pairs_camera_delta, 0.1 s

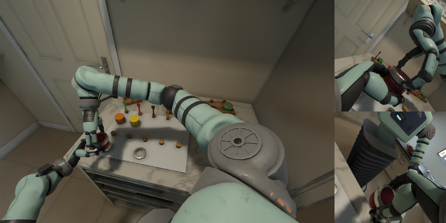R -244 96 483, -4 73 68, 6 68 -73, 52, tips 13 7 105, 18 71 105, 3 71 106. L -247 122 506, 95 -16 27, 30 65 -69, 48, tips 13 -8 105, 18 -70 106, 3 -68 106. Base. Head -48 41. Camera 589, 3 -73 -68

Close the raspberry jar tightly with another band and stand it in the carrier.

R: position x=+0 y=+0 z=+0 rotation rx=+0.0 ry=-0.1 rz=+0.0 grip=-15 thumb thumb_x=+1 thumb_y=+23 thumb_z=-3 index index_x=-1 index_y=-14 index_z=-1 middle middle_x=+1 middle_y=-8 middle_z=-2 | L: position x=+0 y=+0 z=+0 grip=-2 thumb thumb_x=+0 thumb_y=+1 thumb_z=+0 index index_x=+0 index_y=+0 index_z=+0 middle middle_x=+0 middle_y=+1 middle_z=+0 | base forward=+0 left=+0 turn_left=+0.0
